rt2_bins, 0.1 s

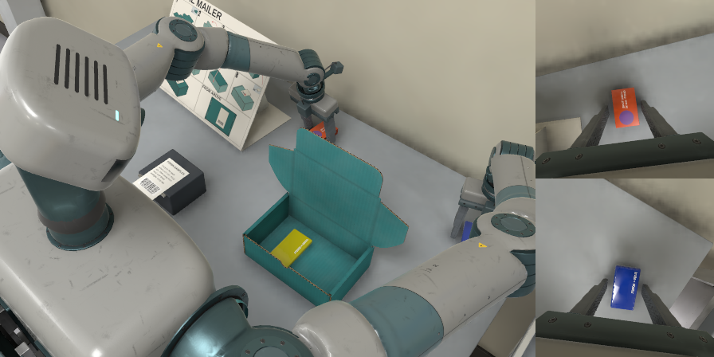R 786 -246 14, 0 0 -100, 34 -94 0, 78. L 825 239 16, 25 -2 -97, -8 -100 0, 73. Base. Camera -56 -373 1038, 49 45 -75, 67 -74 -1

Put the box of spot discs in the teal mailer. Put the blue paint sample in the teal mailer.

0 128 128 129 127 128 128 105 128 127 129 129 127 128 115 128 128 128
